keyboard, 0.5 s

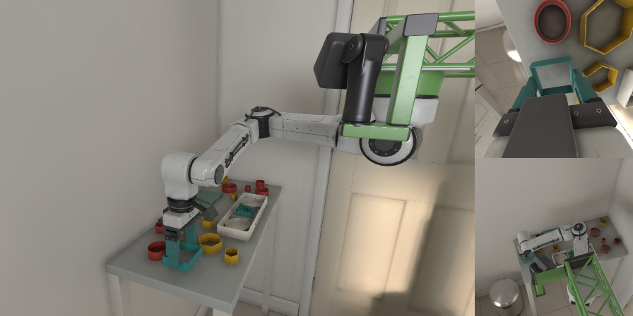R -127 387 519, -1 100 0, 33 0 95, 72. Camera 434, 1 25 97, 100 -4 0

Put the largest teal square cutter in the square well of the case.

> d51 r37 w82 x2
